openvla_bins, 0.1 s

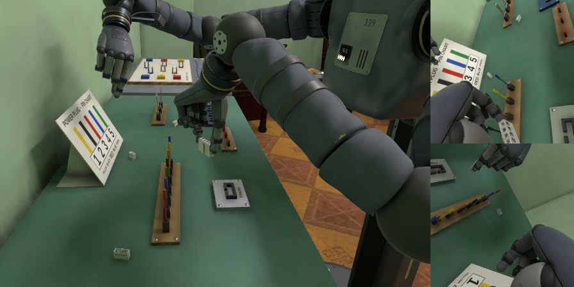R -223 -121 744, -27 92 28, 41 37 -83, 10, tips 15 29 125, 15 64 126, 6 44 74, -10 40 66, -21 39 60. L -18 -5 627, -4 92 39, 54 35 -76, 24, tips 15 -20 125, 15 -71 125, 6 -45 63, -10 -42 56, -22 -42 51. Base. Camera 383, 3 -92 -39

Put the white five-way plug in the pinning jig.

128 128 128 128 128 128 28 128 128 128 128 128 128 128 128 128 128 128 128 128 128 128 137 132 135 127 141 134 23 128 128 128 128 128 128 128 128 128 128 128 128 128 128 128 128 128 128
